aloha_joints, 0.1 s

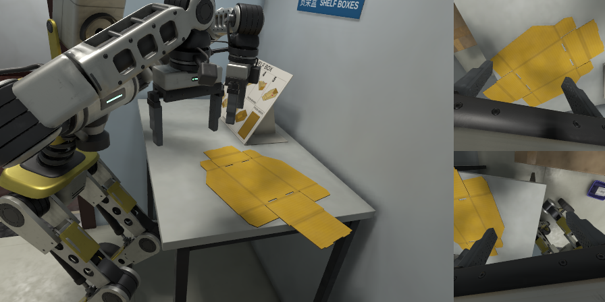R joints 119 46 -80 97 -62 114 -80, 385 -198 1030, 1 6 -100, -63 -78 -5, 110. L joints 129 8 -103 70 -52 97 -120, 440 6 1012, 0 0 -100, 0 100 0, 110. Torso joints 236. Base. Camera 544 -683 1257, -14 88 -46, 97 22 11
[2.247, 0.139, -1.797, 1.221, -0.905, 1.698, -2.094, 1.00, 2.079, 0.797, -1.392, 1.700, -1.077, 1.982, -1.400, 1.00, 0.236, 0.000, 0.000, 0.000]

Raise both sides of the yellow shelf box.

[2.248, 0.139, -1.796, 1.221, -0.904, 1.699, -2.093, 1.00, 2.079, 0.797, -1.392, 1.702, -1.078, 1.981, -1.400, 1.00, 0.236, 0.000, 0.000, 0.117]
